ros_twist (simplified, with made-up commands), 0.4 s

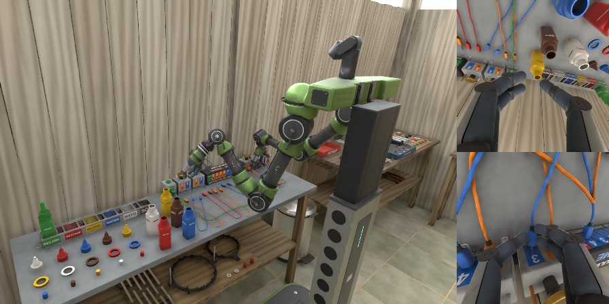R 690 -232 49, 8 30 -95, -6 95 29, 8, tips 0 -14 145, 12 11 146, -12 10 146. L 481 460 271, 43 12 -90, -20 98 3, 22, tips 0 20 145, 12 -19 147, -12 -19 147. Base. Camera -559 1152 902, 69 -62 -38, -65 -76 5

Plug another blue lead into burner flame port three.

right_twist: {linear: {x: 0.042, y: 0.000, z: 0.003}, angular: {x: 0.00, y: 0.00, z: 0.00}}
right_gripper: {position: 0.000}
right_thumb: {thumb_x: 0.000, thumb_y: 0.017, thumb_z: -0.012}
right_index: {index_x: 0.000, index_y: -0.006, index_z: -0.002}
right_middle: {middle_x: 0.000, middle_y: -0.011, middle_z: -0.004}
left_twist: {linear: {x: -0.002, y: 0.000, z: 0.001}, angular: {x: 0.00, y: 0.00, z: 0.00}}
left_gripper: {position: 0.022}
left_thumb: {thumb_x: 0.000, thumb_y: 0.000, thumb_z: 0.000}
left_index: {index_x: 0.000, index_y: 0.000, index_z: 0.000}
left_middle: {middle_x: 0.000, middle_y: 0.000, middle_z: 0.000}
cmd_vel: {linear: {x: -0.001, y: 0.000}, angular: {z: -0.001}}
